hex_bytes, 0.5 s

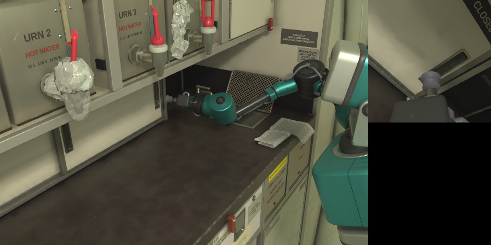R -68 451 1106, -90 0 44, 20 -89 41, 40. Camera 1574, -2 43 90, 100 4 0

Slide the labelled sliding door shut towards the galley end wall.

8647C6683800800800000
